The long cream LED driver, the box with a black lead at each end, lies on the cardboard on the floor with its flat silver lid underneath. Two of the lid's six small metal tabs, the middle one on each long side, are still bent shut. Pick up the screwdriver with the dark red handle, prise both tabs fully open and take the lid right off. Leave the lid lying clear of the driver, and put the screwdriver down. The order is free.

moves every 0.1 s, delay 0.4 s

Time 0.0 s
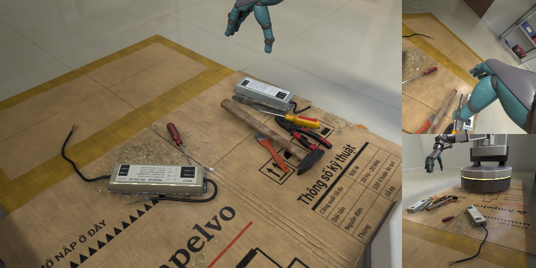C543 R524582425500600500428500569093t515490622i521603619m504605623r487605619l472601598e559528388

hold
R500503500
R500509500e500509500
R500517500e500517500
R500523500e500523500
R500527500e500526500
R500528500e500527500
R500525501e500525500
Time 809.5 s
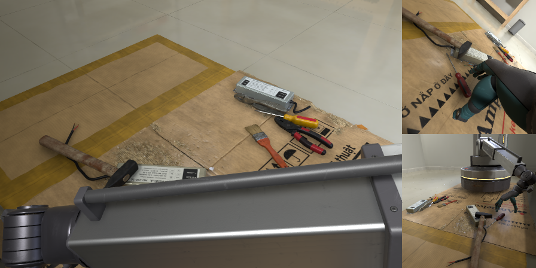C543 R446642335491599505550500587093t515491622i522603619m504605623r487606620l471601599e463585304

R501502507500502500500t501504500i500497501m500497500r500496500l500498501
R502505514499504499500t501505500i499496501m500495500r500494500l500497502
R502507518499505498500t500505500
R502507518499505498500t500505500i500497501m500495500r500496500
R502508515499504499500t500505500i500499500m500495500r500496500l501497501
R501510510499503499500m500495500r500496500l501497502
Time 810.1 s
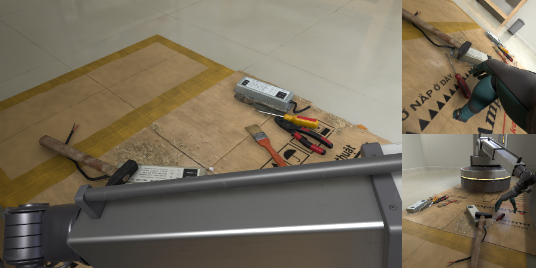C543 R446643338492600505552500585093t515493622i521601620m504603623r488602620l471600599e462586306

R501511506i500499501
R501510503i500500501l500501500
R500510501l500499500
R500510500i500498500
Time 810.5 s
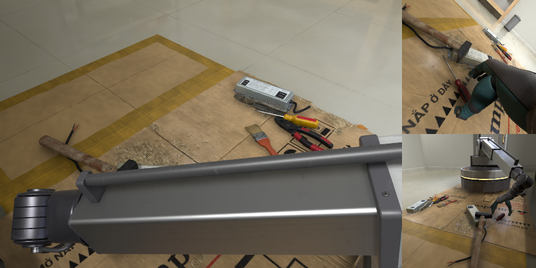C543 R447647344494600504557500582084t515499622i521599620m504597623r488597620l472596601e460589313

R500510500t500501500i500499500
R500509500t500507501i500497501m500498500
Rt500501500i500497501m500499500r500499500l500500501
R500502500t500499500i500498501r500500499
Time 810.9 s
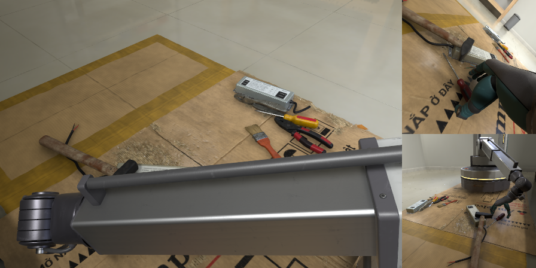C543 R447651344495600504558500582082t515500622i521598621m504595623r488596620l472595602e460593313

Rt500497500m500501500r499500500
Rr500501500
hold
hold
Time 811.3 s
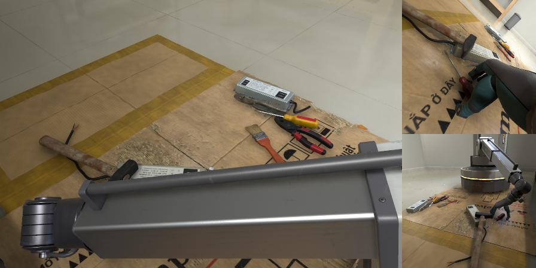C543 R447654344494600504558500582078t515502622i521595622m504594623r488595619l472595602e460595313

hold
Rr500499500
R500502500
R500503500
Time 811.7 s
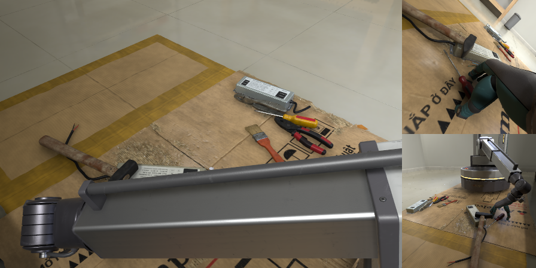C543 R447654344494600504558500582080t515500622i521595622m504595623r488596619l472594602e460595313

hold
Rt500501500
hold
hold
Rt500503500i500497501m500497500r500497500l500497501
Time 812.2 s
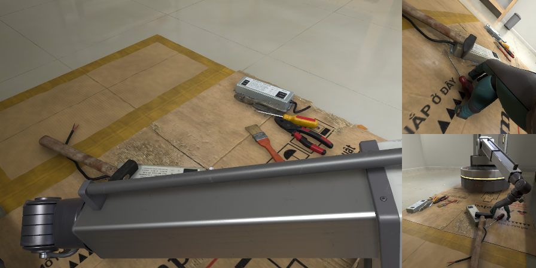C543 R447654344494600504558500582081t515500622i521595622m504595623r488595619l472594602e460596313

Rt500505500i500495501m500495500r500495500l500496502
Rr500495500l500497501
Ri500495501m500495500r500495500
Rt500504500i500495500m500495500r500495500l500497501
Rt500504500i500494500m500495500r500495500l500496501
Rt500505500i500495500m500495500r500495500
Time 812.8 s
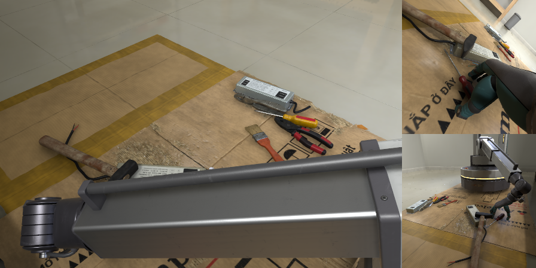C543 R447654344494600504558500582077t515501622i521591622m504594623r488592619l472591603e460596313

Rt500505500i500494500m500495500r500495500
Rt500505500i500493500m500495500r500495500l500501500
Rt500505500i500494500m500495500r500495500l500502500
Rt500505500i500494500m500495500r500495500
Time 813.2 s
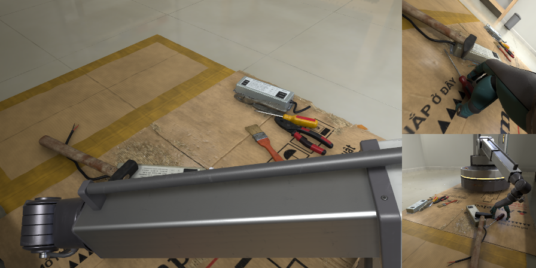C543 R447654344494600504558500582069t515504622i521585623m504590623r488586619l472588605e460596313

Rt500505500i500495500m500495500r500495500l500497501
Rt500505500i500495500m500495500r500495500
Rt500505500i500496500m500495500r500495500l500496501
Rt500505500i500496500m500495500r500495500l500496501
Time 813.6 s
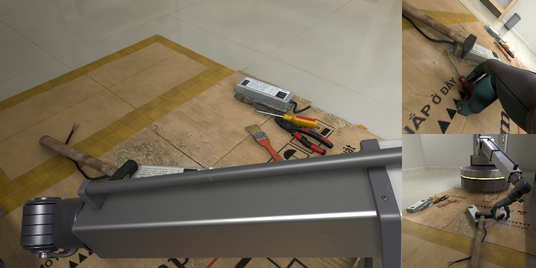C543 R447654344495600504558500582059t515508622i521578623m504587623r488580619l472589604e460596313

Rt500505500i500496500m500495500r500495500
Rt500505500i500496500m500495500r500495500
Ri500496500m500495500r500495500
Rt500504500i500496500m500495500r500495500l501499500
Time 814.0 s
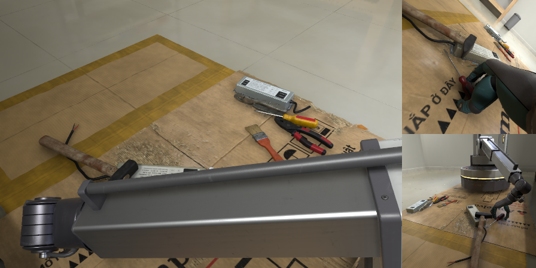C543 R447654344495600504558500582050t515513622i521572623m504584623r488574619l472585606e460596313

Rt500504500i500495500m500495500r500495500
Rt500505500i500495500r500495500
R500503499t500505500i500495499m500495500r500495500
Rt500505500i500495499m500495500r500495500
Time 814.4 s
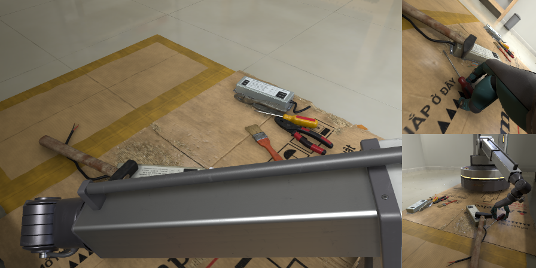C543 R447653344495600504558500582043t515517622i521567623m504581623r488568619l472582606e460596313

Rt500506500i500501500m500495500r500495500l500497501
Rt500506500m500494500r500495500l500494501
Rt500506500r500495500l499500500
Rt500506499i500502500r500495500l500499500
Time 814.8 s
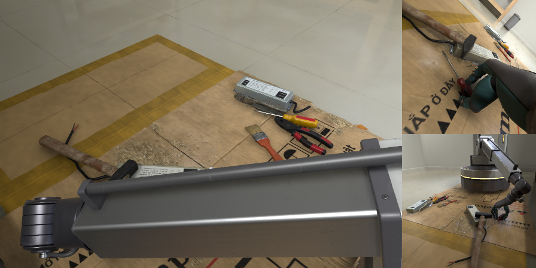C543 R447653344495600504558500582035t515521622i521562623m504579623r488562619l473581606e460596313

Rt500501499m500494499r500495500l500497501
Rm500494499r500500499l500491501
Ri500501501r500501499l500489501
Rm500495500l500493500
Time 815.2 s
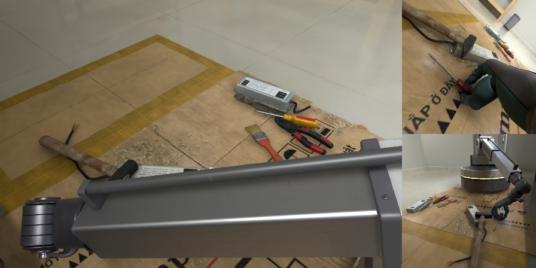C543 R447653344495600504558499582029t515527623i521564623m504578623r488556620l472578607e460596313

Rt499500500i500501500l501496500
Rm500495500l500497500
Rm500494500r500501500l500495500
Rl500495500
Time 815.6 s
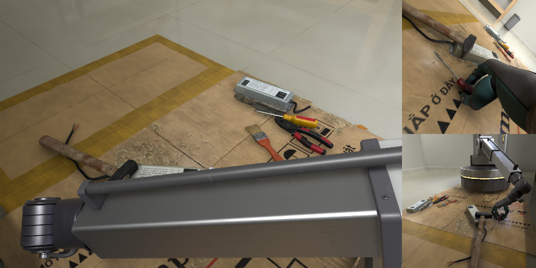C543 R447654344495600504558499582029t516527622i521566623m504575623r488555619l472569608e460596313

Rm500494499l500494500
Rm500493499l500494500
Rl500494499
Rl500494499
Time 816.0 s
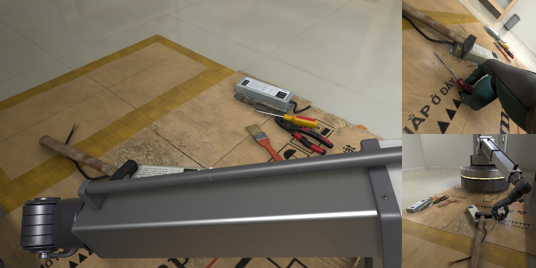C543 R447653344495600504558499582029t515526622i521566623m504573623r488556619l472564608e460596313

Rm500495500
Rl500499500
Rm500495500
Rm499494500l501500500
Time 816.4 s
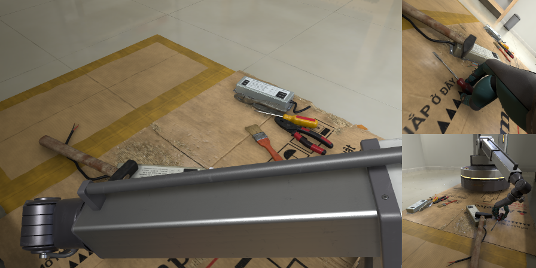C543 R447653344495600504558499582026t515527622i521566623m505569623r488556619l472557607e460596313

Rl501499500
Rm500494499
Rm500493499l500499500
hold
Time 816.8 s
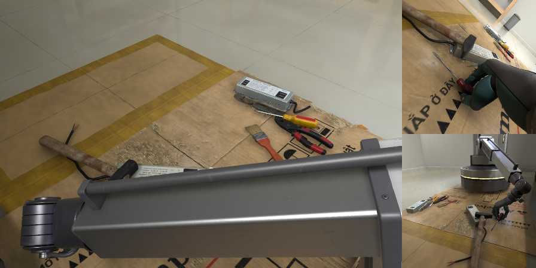C543 R447653344495600504558499582025t515526622i521566623m504566623r488556619l472555607e460596313

Rm500495500
Rt500503500i500496500m500499500r500501500l500504501
Rt501509498i500493499m500498499r500499500l500505501
Rt501514496i500491498m500497498
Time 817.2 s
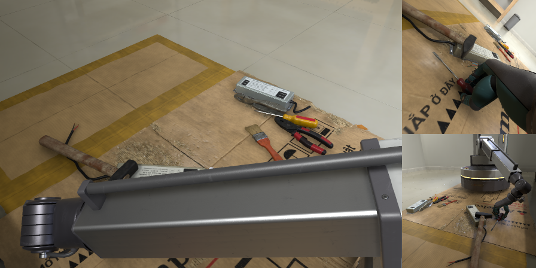C543 R447653344495600504558499582023t515526622i521566623m504561623r488556619l472554607e460596313

Rt502516495i500491498m500495498
Rr500498499
Ri499491498m501494498
Rl500499500
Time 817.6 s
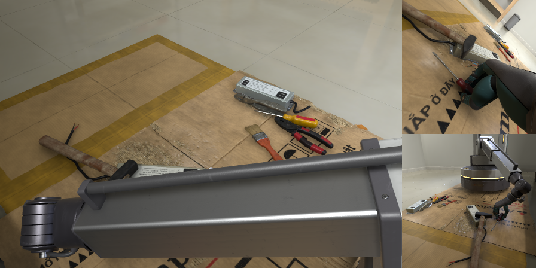C543 R447653344495600504558500582019t515529622i521563623m504561623r488556619l472558608e460596313

hold
hold
hold
hold
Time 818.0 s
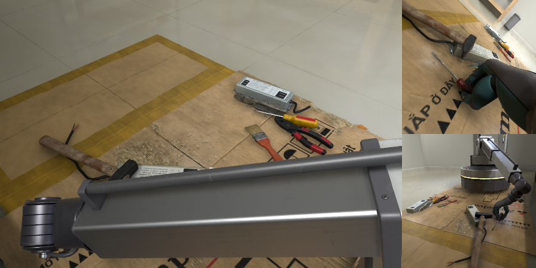C543 R447653344495600504558500582018t515529621i521563623m504561623r487556619l472558608e460596313

hold
Rt501519493i500488497m500493498
Rt503532485i499480494m500489496r501497499
Rt506542476i499473490m500486494r501495498
Rt506542476
Rt506542475i500472489m501485493l500499500
hold
R500502499
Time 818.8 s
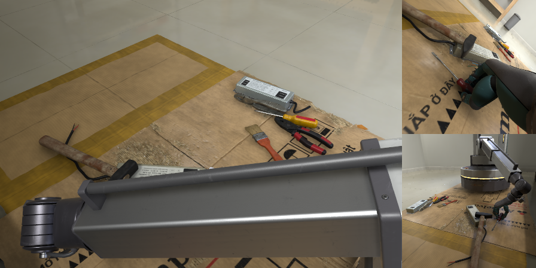C543 R447653344495600504558500582017t515530621i520563623m504560623r488556619l472557608e460596313

R500498495500496500500
R500493491500493500500
R503486490500490500500
R506480491500489500500t504541476i501471489
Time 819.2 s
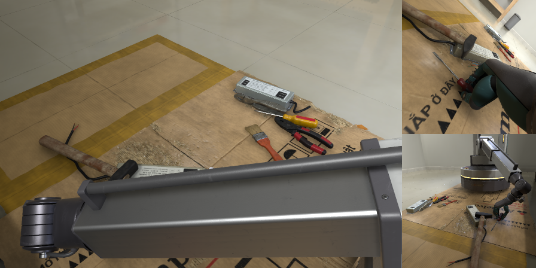C543 R447653344495600504558500582016t516531621i519563623m502560622r488555619l472557607e460596313

R511478493499488501500
R513479496499488501500
R515479497500489500500
R515480497500489500500
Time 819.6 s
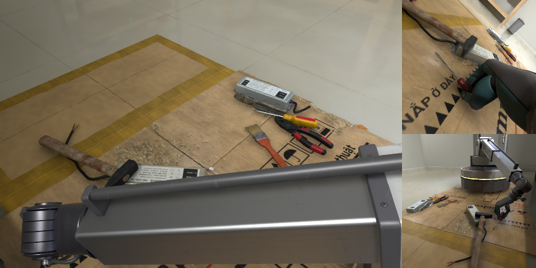C543 R448650341495600504548499588015t516531621i519563623m502559622r488554618l472556607e465591309

R513483497500491500500
R510486499500493500500
R505492499500496500500
R502497500
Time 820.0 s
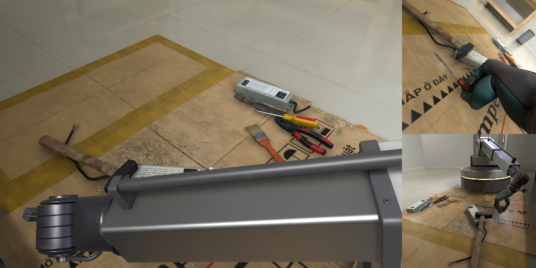C543 R453641339493600502533500594015t516531621i520563623m502559622r488555618l472556607e476582307

Rt503541476
R500500500500500500500
hold
hold
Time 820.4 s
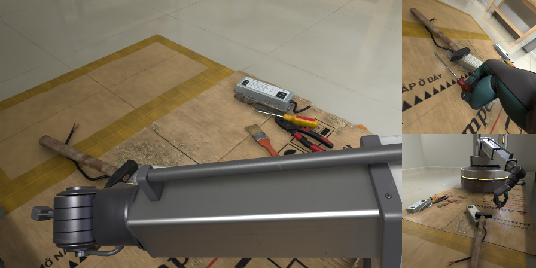C543 R457637338493600502525500597015t516531621i520563623m502559622r488555618l472556607e480579306

R500499500
hold
hold
R500499500
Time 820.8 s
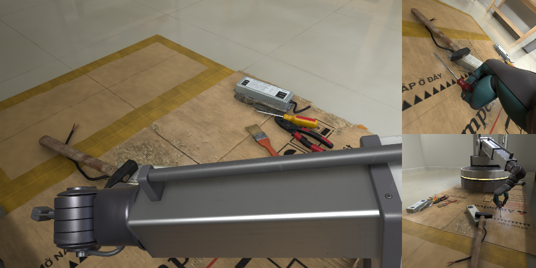C543 R457637338493600502524500597016t515531621i520563623m502560623r488555619l472556607e480579306

hold
hold
Rt502541476m503485493
hold
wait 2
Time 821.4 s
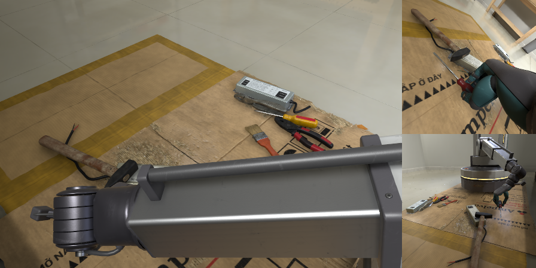C543 R457636338493600502525500597016t515531621i520563623m502560623r488555619l472556607e480579306

hold
R503498500500497501500
R507495500500494502500
R513492501500489504500
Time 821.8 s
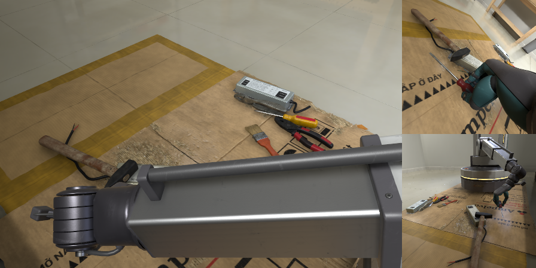C543 R457636338493600502525500597016t514531621i521562623m505561623r488557619l472556607e480579306

R516490501500485506500
R517489501501483506500
R516489501503482505500
R515490503504483504500
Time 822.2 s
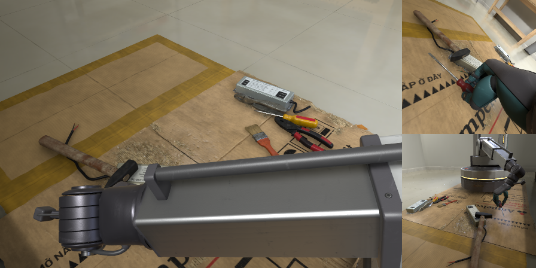C543 R458635338491600501519500598016t514531621i521562623m506561623r488557619l472556607e487577306

R513491504505483504500t505541477i499473490r501493497
R511492505507483503500
R509493506508484503500
R506493508508484502500
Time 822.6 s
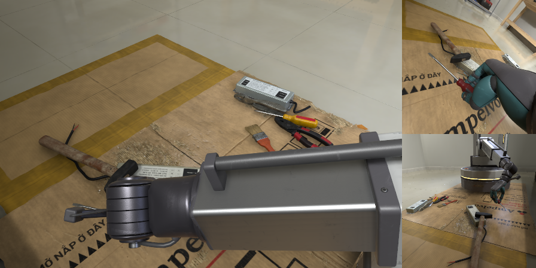C543 R465631339483599501494498600016t514531621i521562623m506561623r488557619l472556607e503574306

R504494510509484501500
R502495510510485500500
R501495509511486500500
R501494509512486499500
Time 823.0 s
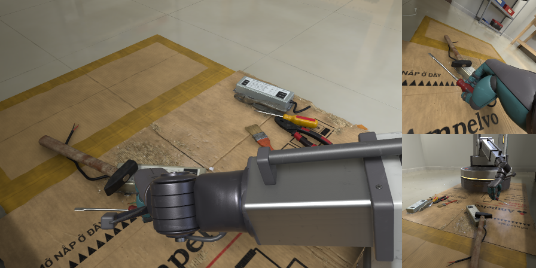C543 R469627341479597506471487595016t514530621i520562623m506560623r488557619l472556607e515574308

R500494508512487499500t506542476
R499494508512487498500
R499494507512487497500
R499493507513488497500
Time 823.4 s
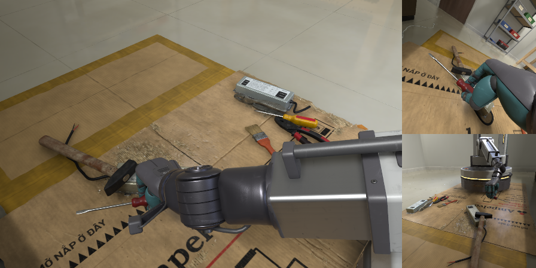C543 R470625345477596516451474583016t514530621i520562623m506560623r488557619l472556607e521575311

R499493506513488497500
R498493505513488496500
R498493505513488496500
R498492504514489495500
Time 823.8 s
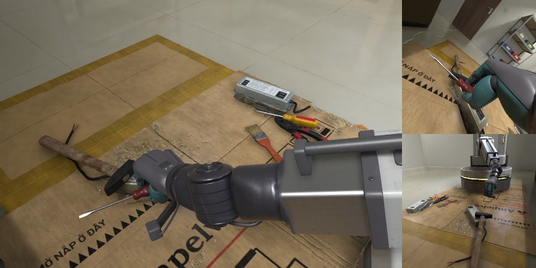C543 R469622349476593528435463567016t514530621i520562623m506560623r488556619l472556607e524576312

R498492503514490495500
R497492502514490495500
R497493502514491495500
R497494501515491495500
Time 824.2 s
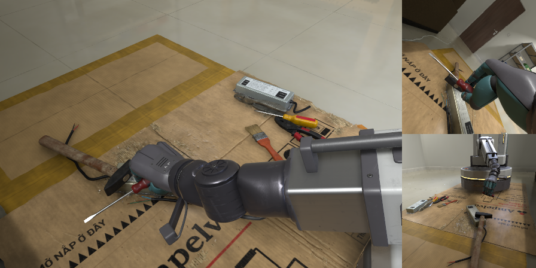C543 R469619351476588542423456547016t514530621i520562623m506560623r488556619l472556607e526576314

R497495501515491495500
R497495500515491495500
R497496500515492495500
R496497499515492495500
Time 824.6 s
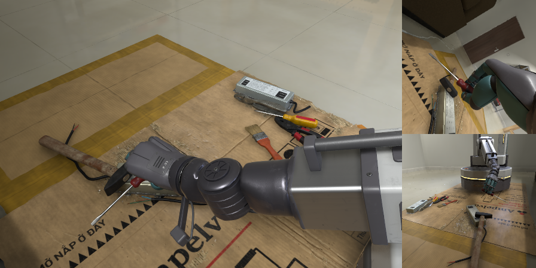C543 R467616353476579556414456526016t514530621i520562623m506560623r488556619l472556607e527577314

R496497500515491495500
R496497499515491495500
R496498499515491495500t507542476r500494498
R496499499515491495500
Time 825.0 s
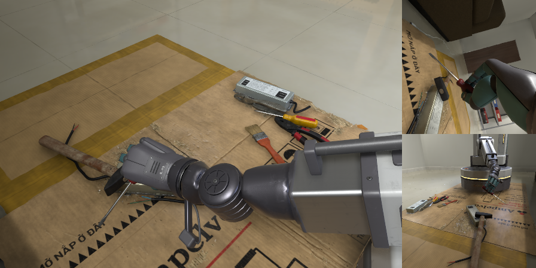C543 R466613353474567569409459505016t514530621i520562623m506560623r488556619l472556607e527578313

R496500499515491495500
R496500498515491495500
R496500498514490495500
R496501498514490494500
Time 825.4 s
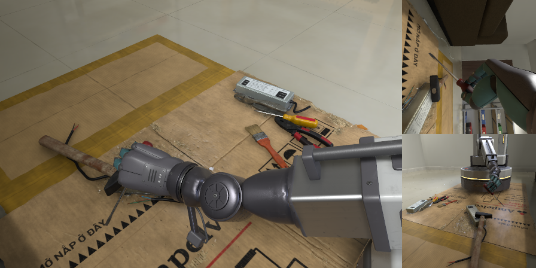C543 R464612353469553579407467485016t515530621i520562623m506560623r488556619l472556607e528581313

R496501498514491494500
R496501498515491495500
R496502498515490495500
R497503498514490494500
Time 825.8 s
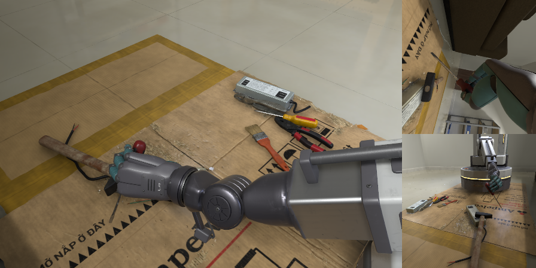C543 R462612353461539584408480467016t516530621i520562623m506560623r487555619l472556607e528583315

R497503497514490494500
R497503497514490494500
R497503497514490494500
R497504498514490494500
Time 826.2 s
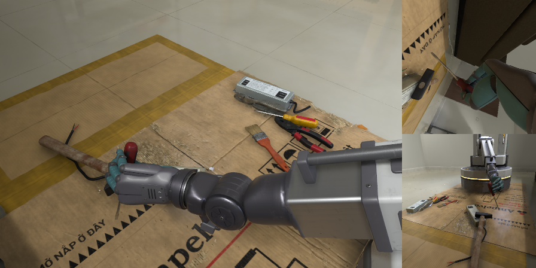C543 R460612352452524585413496452016t516530621i520562623m506560623r487555619l472556607e529585317

R498505498513490495500
R499503499508494497500
hold
hold
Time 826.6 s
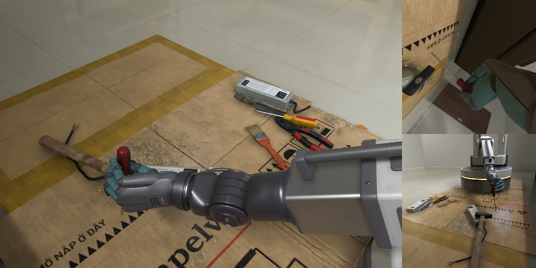C543 R459613350442512581421515441016t516530621i520562623m506560623r487555619l472556607e529587319

hold
hold
R499503499505495497500
R498505499511491495500
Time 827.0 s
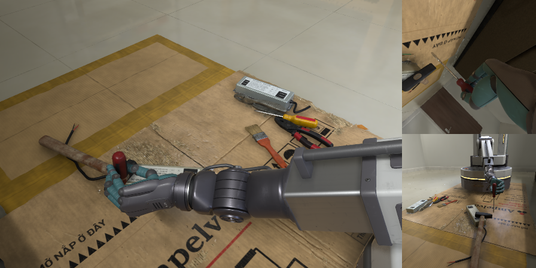C543 R458613350437506577426524437016t516530621i520562623m506560623r487555619l472556607e530588320

R498506499513489494500
R498506499513489494500t504542475m499485493
R498507499513488494500
R498508500513488493500
R499508500512488493500m501487494
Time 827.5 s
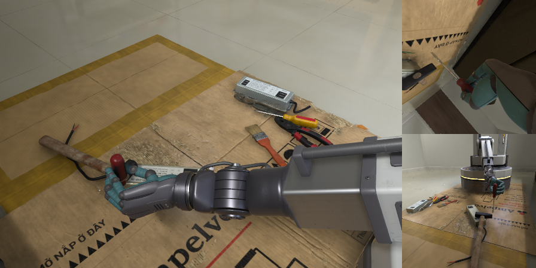C543 R457615349431502572432534434016t516530621i520562623m506560623r487555619l472556607e530588323

R499507500511489492500
R498507500511489492500
R498508501511489491500
R499507501509491493500
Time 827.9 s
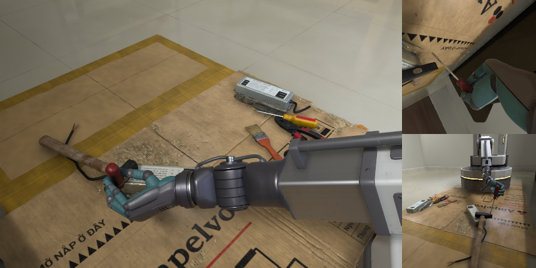C543 R456617348420496559448552432016t515530621i519562623m503559623r487555619l472556607e529589327

R500504500506494495500
R500502500
hold
hold
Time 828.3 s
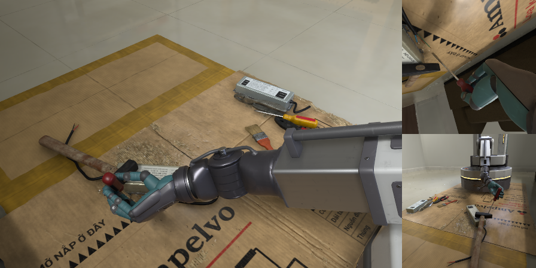C543 R455621348411498545465568435016t515530621i519562623m502559623r487555619l472556607e528588331

hold
hold
hold
hold
